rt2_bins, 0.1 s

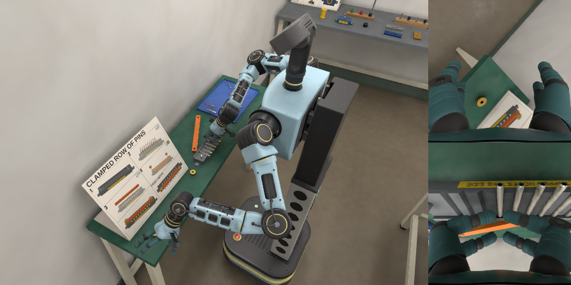R 411 -21 38, 45 3 -89, -8 100 0, 8, tips 19 -12 110, 19 12 109, -19 12 109, -19 -12 109. L 241 601 83, 23 50 -84, 50 68 54, 112, tips 19 66 131, 19 -66 131, -19 -66 131, -19 66 131. Base. Camera -191 911 1134, 37 -59 -72, -85 -53 1

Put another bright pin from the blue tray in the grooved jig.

0 134 119 135 128 124 128 236 128 128 128 128 128 128 128 128 128 128 128 128 128 128 128 128 128 128 0 128 128 128 128 128 128 128 128 128 128 128 128 128 128 128
